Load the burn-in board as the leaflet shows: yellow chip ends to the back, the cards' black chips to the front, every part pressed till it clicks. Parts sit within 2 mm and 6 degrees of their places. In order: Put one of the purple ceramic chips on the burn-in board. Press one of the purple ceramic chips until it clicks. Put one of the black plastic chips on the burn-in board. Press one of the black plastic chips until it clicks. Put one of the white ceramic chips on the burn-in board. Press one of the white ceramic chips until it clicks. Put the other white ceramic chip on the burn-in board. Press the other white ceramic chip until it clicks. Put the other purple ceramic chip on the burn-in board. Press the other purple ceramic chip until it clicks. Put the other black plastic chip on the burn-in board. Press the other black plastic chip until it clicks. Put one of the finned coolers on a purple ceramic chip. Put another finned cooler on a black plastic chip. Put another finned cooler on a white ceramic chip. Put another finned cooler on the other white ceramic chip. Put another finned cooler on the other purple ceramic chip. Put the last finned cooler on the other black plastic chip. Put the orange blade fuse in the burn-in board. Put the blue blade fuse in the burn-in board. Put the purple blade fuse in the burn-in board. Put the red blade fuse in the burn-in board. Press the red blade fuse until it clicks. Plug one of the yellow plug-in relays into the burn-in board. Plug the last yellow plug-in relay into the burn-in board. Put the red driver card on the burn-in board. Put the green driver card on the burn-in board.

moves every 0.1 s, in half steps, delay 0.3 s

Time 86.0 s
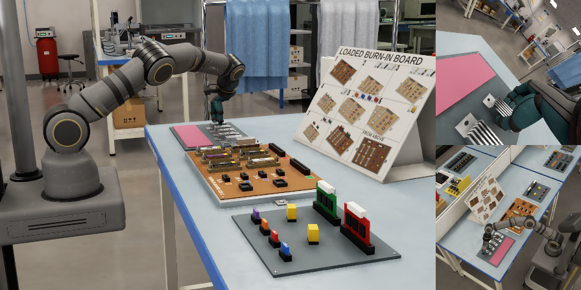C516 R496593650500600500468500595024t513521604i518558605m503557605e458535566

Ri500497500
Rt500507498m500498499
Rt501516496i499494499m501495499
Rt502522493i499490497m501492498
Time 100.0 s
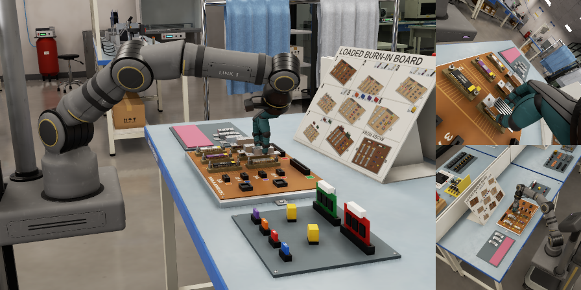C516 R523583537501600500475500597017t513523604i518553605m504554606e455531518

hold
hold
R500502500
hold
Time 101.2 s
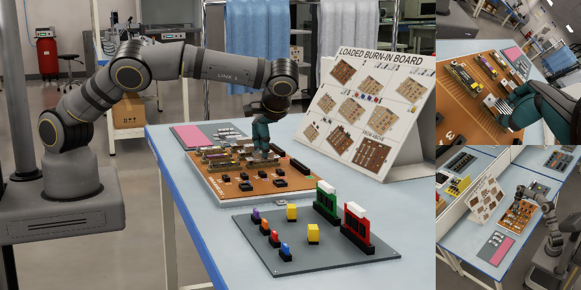C516 R523586537503600500474500597017t513524604i517553605m503553605e454531518

hold
hold
R500510500
R500500500t503530487i498481492m500490496
R500498500t501511497i499493498m500496499
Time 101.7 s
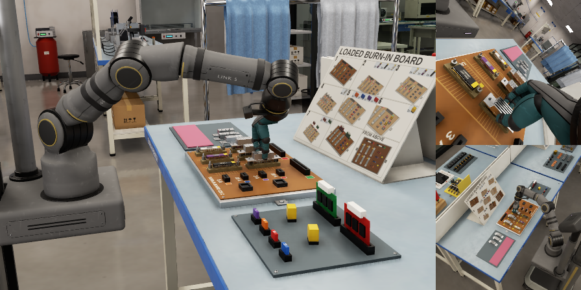C516 R523586538503600500474500597016t513523604i519552605m503553605e454531518

Rt500499500i501500500m500501500
Rt500499500i501501500
Rt500499500i501502500m500502500
Rt500499500i500502500m500502500
Rt500496500i500505500m500505500
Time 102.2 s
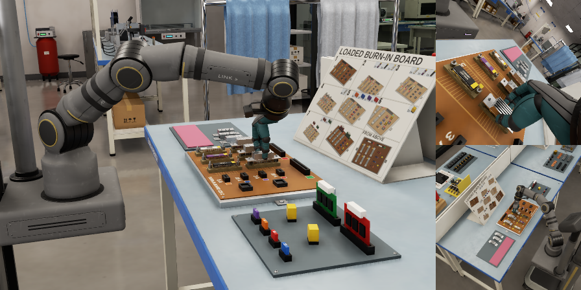C516 R523586538502600500474500597019t513522604i518553605m503553605e454531518

Ri499505500
Rt500498500m500504500
hold
R500496500t500501500
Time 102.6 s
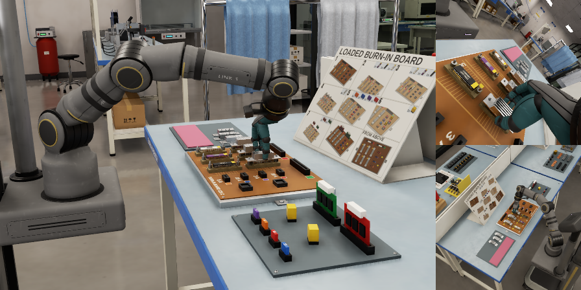C516 R523586538502600500474500597026t513519605i519557605m503557605e454531518

R500474502
R498450510
R491436542
R483440580
R474458614
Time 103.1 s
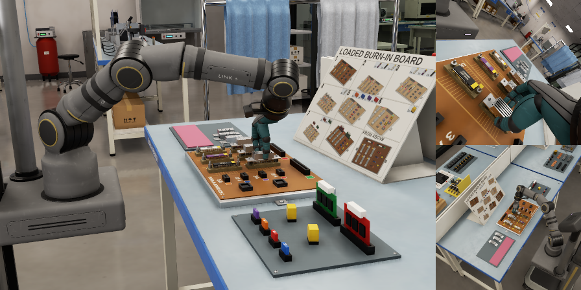C516 R523585538502600500474500597029t513518604i518560605m503560605e454531518

R470476637
R466490645500502502500
R466496649
R466500649
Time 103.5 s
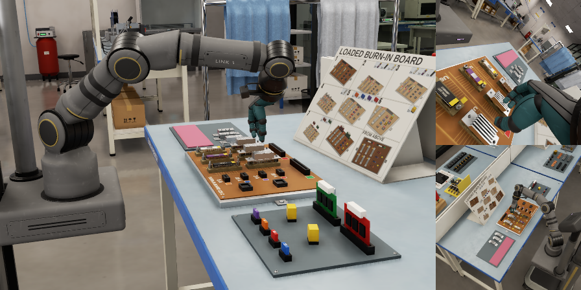C516 R521576547502600500474500597029t513518604i518560605m503560605e452526522

R466500649
R466500649
R466498649
R466500649
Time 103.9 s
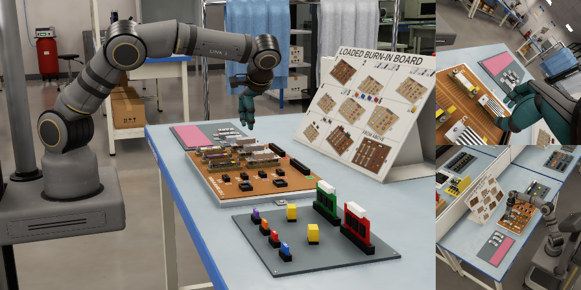C516 R516575570501600500475501597029t513518604i518560605m503560605e449520529

R466498649
R466500649502502500500
R466502647
R470524633
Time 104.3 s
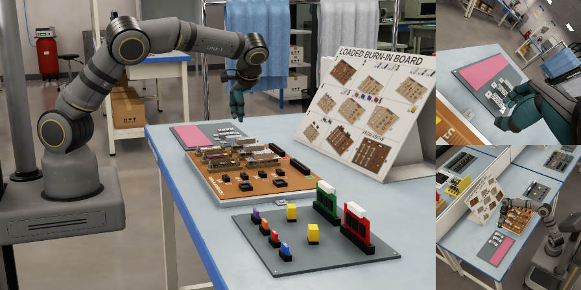C516 R510575594501600500475501597029t513518604i518560605m503560605e449519537

R474546612
R483564576500500500500
R491564544
R496548518
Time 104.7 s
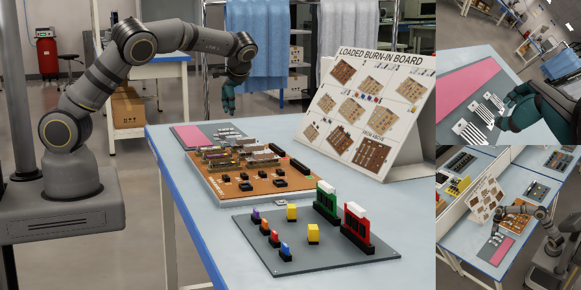C516 R505576617501600500476500597029t513518604i518560605m503560605e451521546

hold
hold
hold
hold
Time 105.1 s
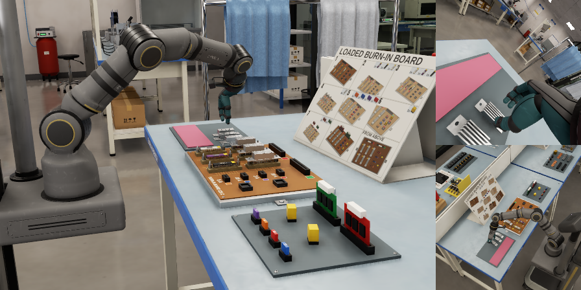C516 R503585627500600500476500597029t513518604i518560605m503560605e455524551

hold
hold
hold
R500498496
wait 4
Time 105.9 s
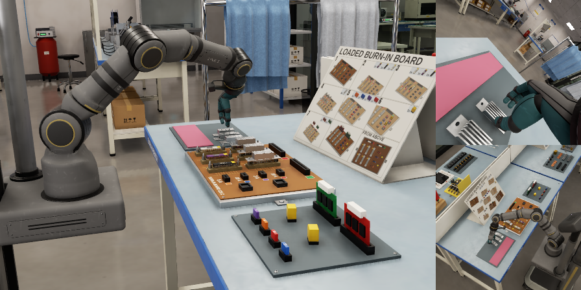C516 R502587627501600500476500597029t513518604i518560605m503560605e455525551

R502510498500500502500
R502520498
R502532498
R500536498
R498528498
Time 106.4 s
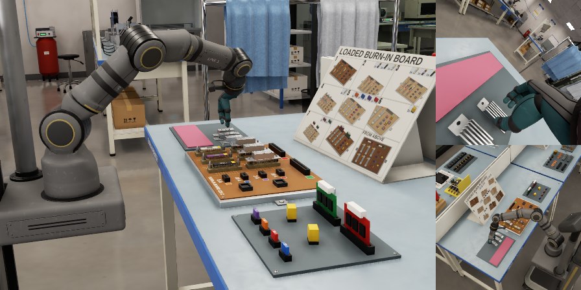C516 R502587627500600500476500597029t513518604i518560605m503560605e455524551

R500516498
hold
Rt500503500i500498500m500498500
Rt500505500i500496500m500495500
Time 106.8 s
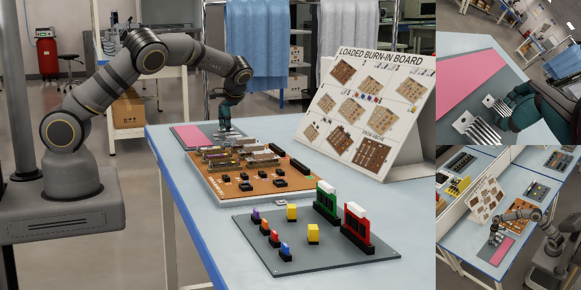C516 R503592627500600500476500597029t513518604i518560605m503560605e456526551

Ri500496500
Rt499505500i500496500m500495500
Rt499504500i500496500m500498500
Rt500499500i500496500m500501500
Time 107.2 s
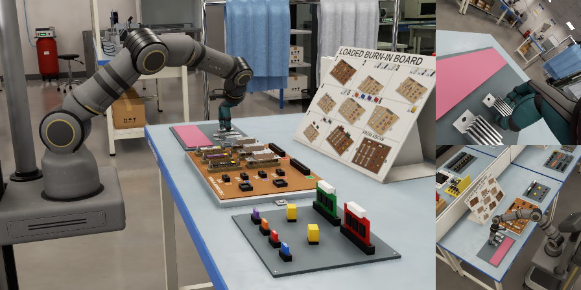C516 R503593627500600500476500597023t513521605i518558605m503557605e456526551

Rt501507498i500496499m500497499
Rt501515495i499492497m501495498
R500496498t502522493i499489496m501493498
R498474494t502520493
R498450484i500488496m500492497
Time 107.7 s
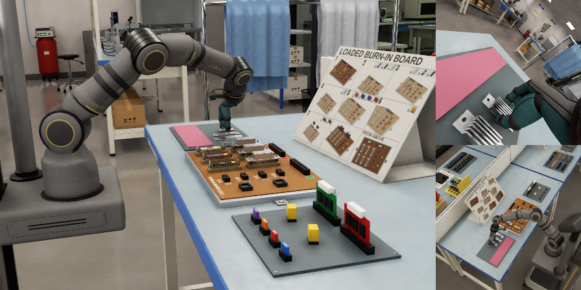C516 R503593627500600500476500597021t513522605i518555605m503556605e456526551

R491430454
R487426418
R480438384
R476458364
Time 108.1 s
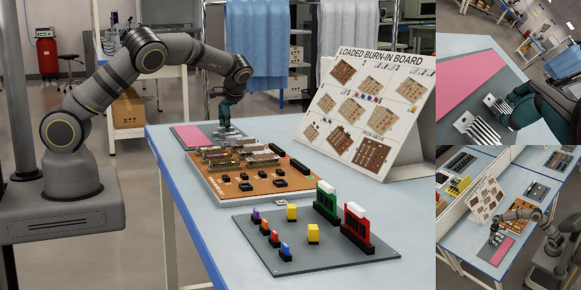C516 R502590626500600500476500597018t513525604i518555605m504555605e455525550

R474478354
R474490352
R474498350
R474500350
